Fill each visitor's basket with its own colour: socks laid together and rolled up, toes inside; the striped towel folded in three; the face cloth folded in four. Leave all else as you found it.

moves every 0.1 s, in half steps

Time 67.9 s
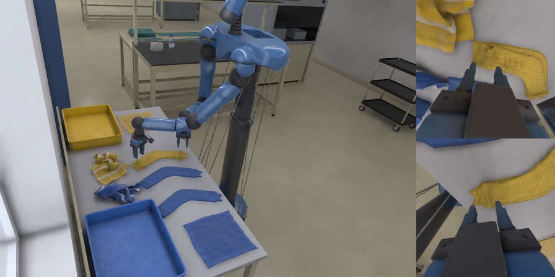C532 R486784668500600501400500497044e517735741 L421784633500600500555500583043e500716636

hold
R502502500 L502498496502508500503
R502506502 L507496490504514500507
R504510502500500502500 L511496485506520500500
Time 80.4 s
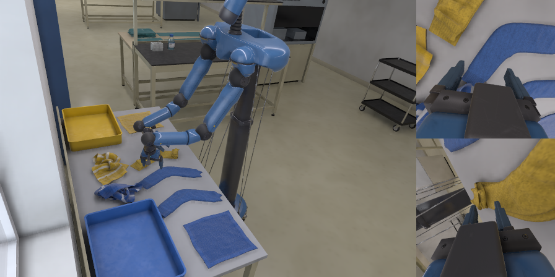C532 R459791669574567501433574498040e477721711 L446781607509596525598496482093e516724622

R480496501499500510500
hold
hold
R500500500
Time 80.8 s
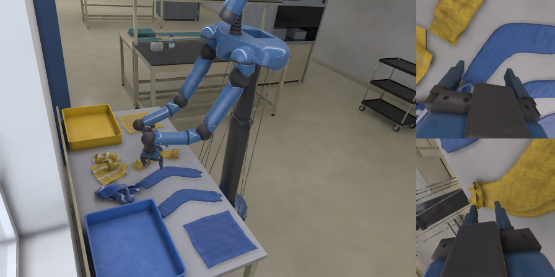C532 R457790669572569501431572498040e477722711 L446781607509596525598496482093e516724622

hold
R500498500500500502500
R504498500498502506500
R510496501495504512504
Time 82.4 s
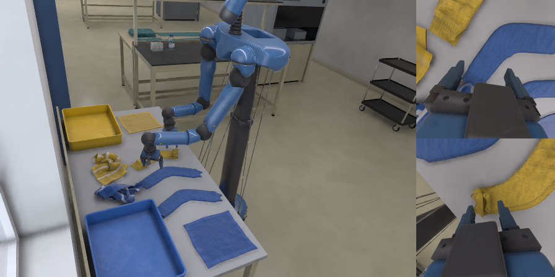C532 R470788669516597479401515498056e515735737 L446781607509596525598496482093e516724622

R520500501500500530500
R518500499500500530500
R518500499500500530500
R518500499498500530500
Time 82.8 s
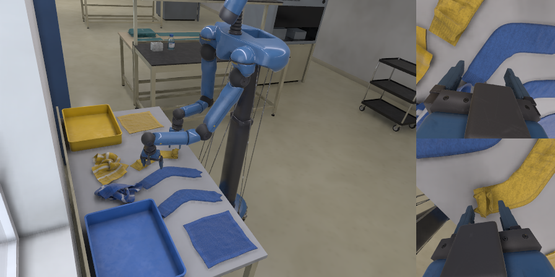C532 R474788669493598479400492498056e522734747 L446781607509596525598496482093e516724622

R518506501498500530500
R518512501500500528503
R516516499500500528500
R514518501500500530500
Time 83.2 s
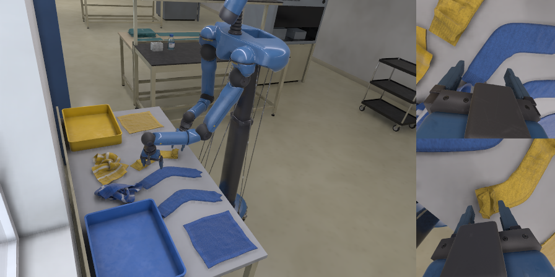C532 R477791669471593479405470498056e523733755 L446781607509596525598496482093e516724622

R508520501498500526500
R502520500499500520500
R496522500499500514500
R492522499499500508500
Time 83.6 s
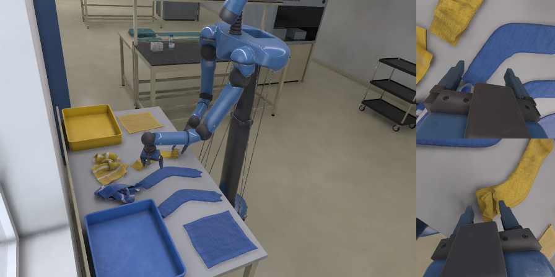C532 R477795669458588478410457498059e520732759 L446781607509596525598496482093e516724622

R490518501500500504500
R490512501500500502497
R494506500500500502497
R498502500500500500497
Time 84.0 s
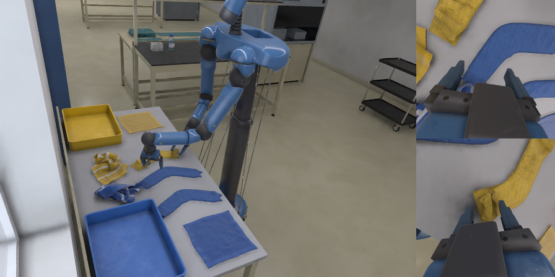C532 R476798669457587478411455498059e521732758 L446781607509596525598496482093e516724622

hold
hold
hold
hold
R498504500501500490500
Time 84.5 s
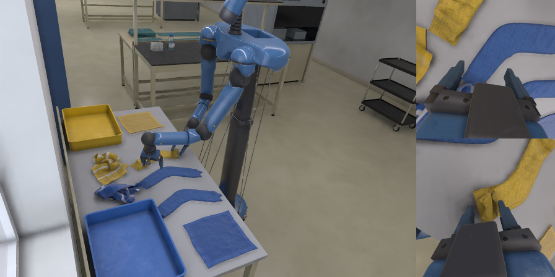C532 R476798669458588478410457498056e521732758 L446781607509596525598496482093e516724622

R494506500502500478497
R492506499500500478500
R492504497499500486497
R492504499500500496500
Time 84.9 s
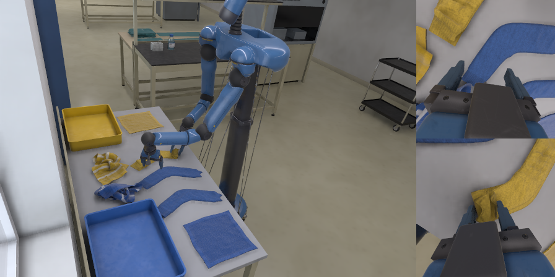C532 R474799669470593478405469498050e522733755 L446781607509596525598496482093e516724622

R492502501500500502497
R492500501500500506500
R494500500502500506497
R494498500501500508500
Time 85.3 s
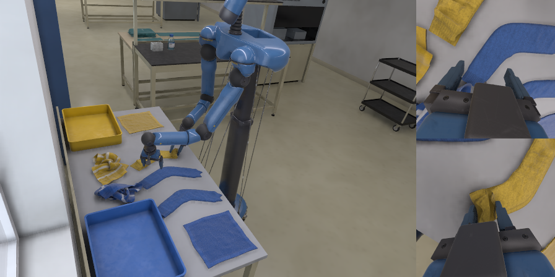C532 R472800669466592479406465498044e522733754 L447781607509596525598496482093e516724622

R494496500499500512497
R496496500499500510500
R496498500500500506497
R496498500500500504500
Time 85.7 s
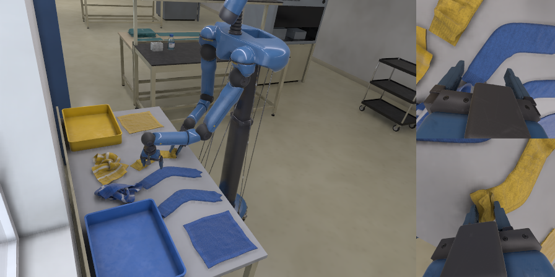C532 R471799669461589478409459498038e522733755 L446781607509596525598496482093e516724622

R498498502500500504497
hold
R500500500500500502497
hold
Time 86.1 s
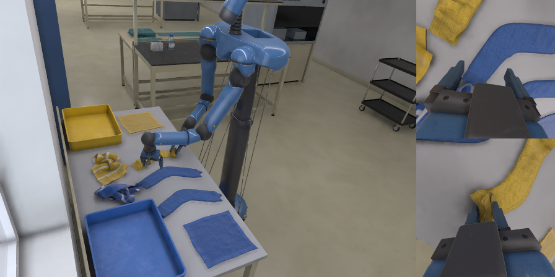C532 R471799669459588478410457498032e522733756 L446781607509596525598496482093e516724622

R500500500500500500497
hold
R500498500500500500497
hold
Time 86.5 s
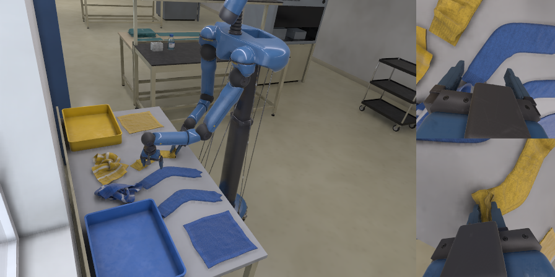C532 R471799669459588478409458498027e522733756 L446781607509596525598496482093e516724622

R500500500500500500497
hold
R500500500500500500497
hold
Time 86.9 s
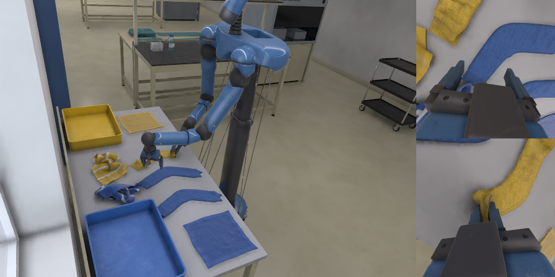C532 R471799669459588478409458498021e522733756 L446781607509596525598496482093e516724622

R500500500500500500497
hold
R500500500500500500497
hold
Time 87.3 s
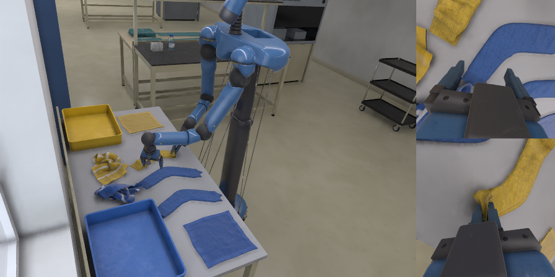C532 R471799669459588478409458498015e522733756 L446781607509596525598496482093e516724622

R500502500500500498497
R500504500500500494500
R500504500500500494497
hold
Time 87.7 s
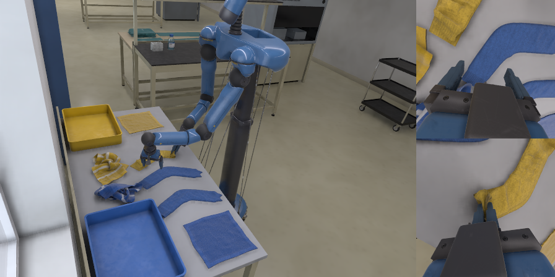C532 R471800669462590478408461498009e522733755 L446781607509596525598496482093e516724622

R500500500500500498497
hold
hold
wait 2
R502496500500500494500
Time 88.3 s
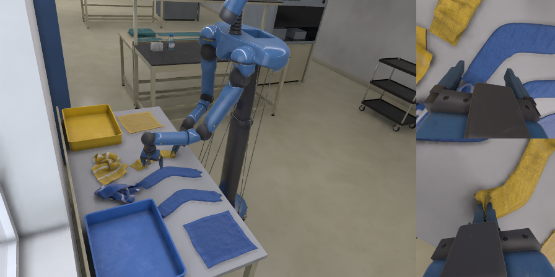C532 R471800669463590478408461498008e522733755 L446781607509596525598496482093e516724622

R504492500501500486500
R506488500500500478500
R508486501500500472500
R508486501500500468500
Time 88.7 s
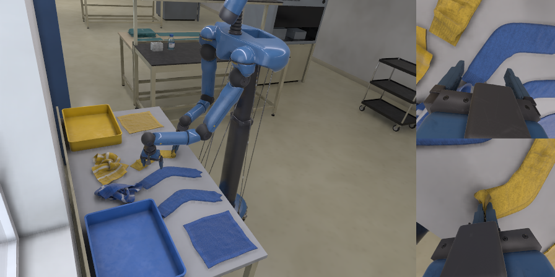C532 R472797669477595478403476498008e523733752 L446781607509596525598496482093e516724622

R508486501500500468500
R506488498500500468500
R508492501502500468500
R506494500502500468500
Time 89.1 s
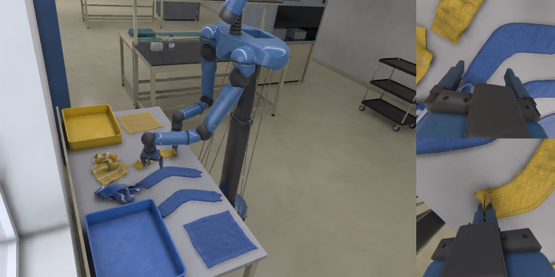C532 R474795669500598479400500498008e521734745 L446781607509596525598496482093e516724622

R504494500500500468500
R500496500500500468500
R498496500500500468500
R496494500500500468500
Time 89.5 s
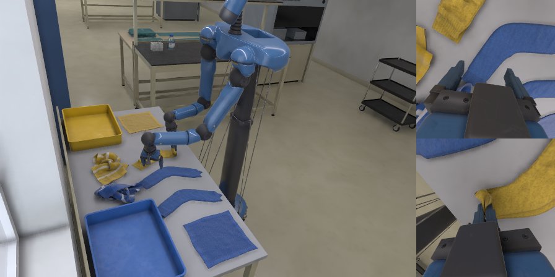C532 R474794669524595479403524498008e516735738 L446781607509596525598496482093e516724622

R496494500502500468500
R494496500502500468500
R492496499500500468500
R492494501500500470500
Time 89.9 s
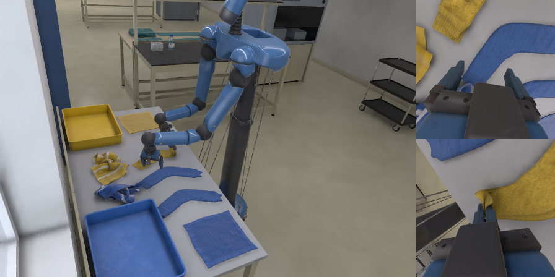C532 R472793669546586480412547498008e507734731 L446781607509596525598496482093e516724622

R494494502500500470500
R494498500500500468500
R492500499502500468500
R488504499502500468500
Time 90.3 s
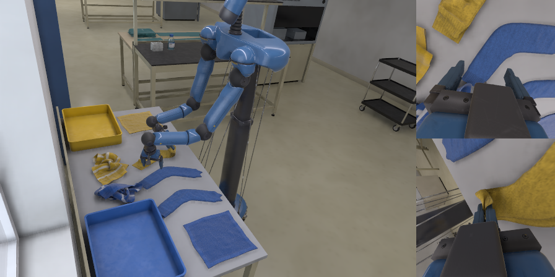C532 R471793669565573480425567498008e497732725 L446781607508596525598496482093e516724622

R486508499500500468500
R486510501500500470500
R486512501500500472500
R488512499500500476500
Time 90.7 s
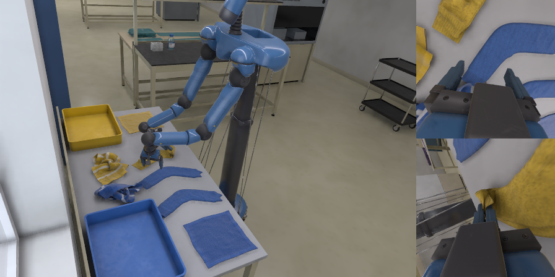C532 R468794669579558480441581499008e481725717 L446781607509596525598496482093e516724622

R494508502501500482500
hold
R502500502500500498500
hold
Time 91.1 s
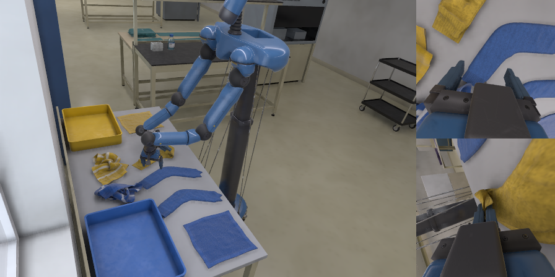C532 R467796669585549480450587499008e473720713 L446781607509596525598496482093e516724622

hold
R500500500
hold
R496500500
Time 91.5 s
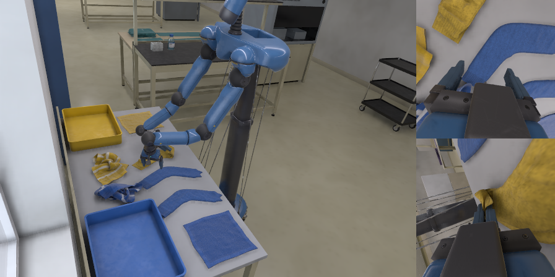C532 R467796669585549480450587499008e473720713 L447781607509596525598496482093e516724622

R492502499
R490502499
R488502501
R490502501
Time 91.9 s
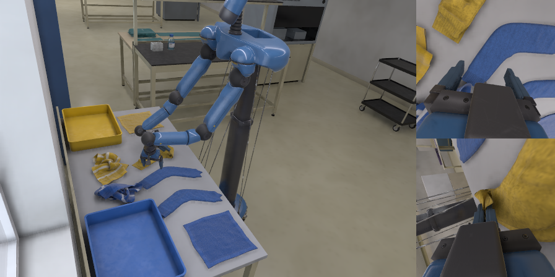C532 R465796669585549480450587499008e468717711 L446781607509596525598496482093e516724622

R494500500
R498500500
hold
hold
R500498500
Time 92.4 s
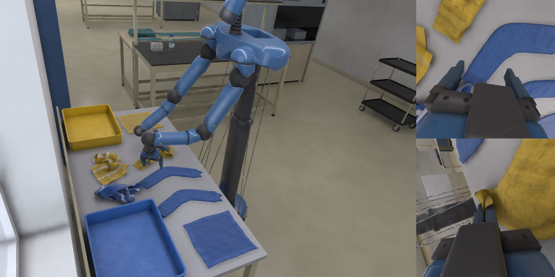C532 R464797669585549480450587499008e466715710 L446781607509596525598496482093e516724622

R500496500500500500510
R500496500500500502500
R500494500500500502513
R498494500500500502500
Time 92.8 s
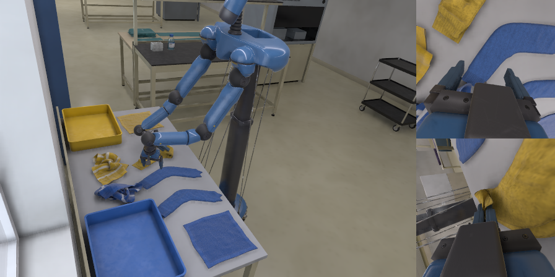C532 R464796669584550480449586499008e469717711 L446781607509596525598496482093e516724622

R498494502500500504513
R494494502500500506500
R490496499500500506500
R482494499501500508500
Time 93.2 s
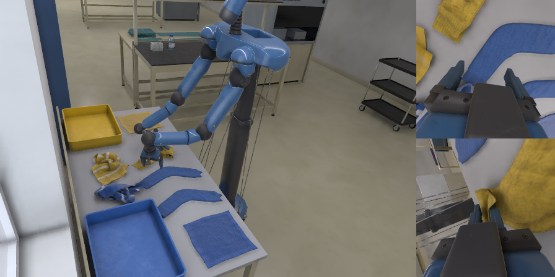C532 R462795669582553480446584498022e472720713 L446781607509596525598496482093e516724622

R476492500501500512500
R472492500499500512500
R470490500499500512500
R470488500499500514500
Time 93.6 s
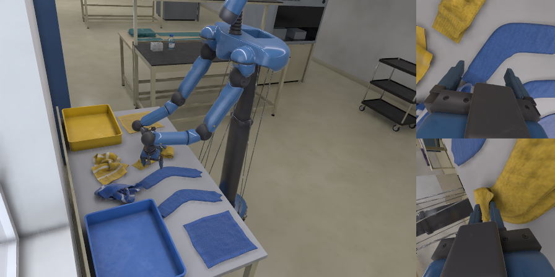C532 R456793669577560480438579499022e473721714 L446781607509596525598496482093e516724622

R476490500501500514511
R482490499501500518500
R488488499500500524522
R492484501500500530500
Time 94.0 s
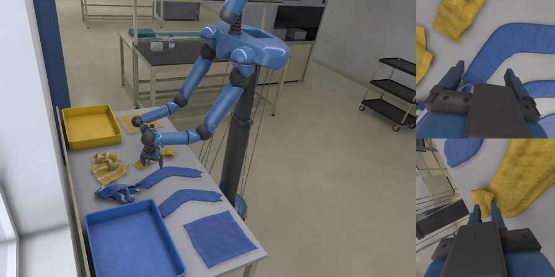C532 R451791668568571480427569499032e478724717 L446781607509596525598496482093e516724622

R494482500498500530518
R496486500498500524500
R496490500501500516500
R496494500499500508500
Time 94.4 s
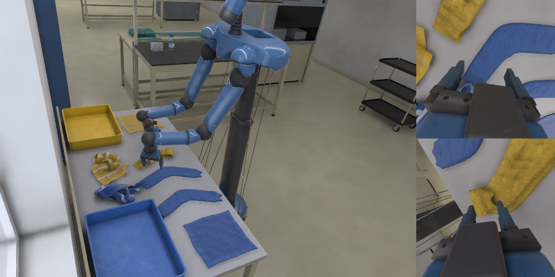C532 R450787669553582480416554499050e487728721 L447781607508596525598496482093e516724622

hold
hold
hold
R498494502499498508503
